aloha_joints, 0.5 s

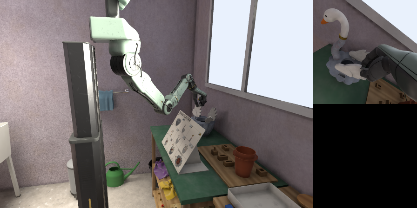R joints -39 42 81 -21 -90 36, 681 423 287, 3 8 -100, 100 -2 3, 3, tips 20 45 148, 31 67 150, 8 67 149, -13 51 68. Torso joints 732. Base. Camera 35 -866 637, 21 95 -24, 98 -22 0
[-0.687, 0.741, 1.419, -0.361, -1.567, 0.621, 0.03, 0.020, 0.045, 0.148, 0.031, 0.067, 0.150, 0.008, 0.067, 0.149, -0.013, 0.051, 0.068, 0.732, 0.000, 0.000, 0.000]

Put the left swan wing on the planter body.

[-0.692, 0.739, 1.404, -0.367, -1.557, 0.645, 0.00, 0.023, 0.072, 0.137, 0.028, 0.053, 0.144, 0.007, 0.056, 0.144, -0.013, 0.051, 0.068, 0.732, 0.000, 0.000, 0.000]
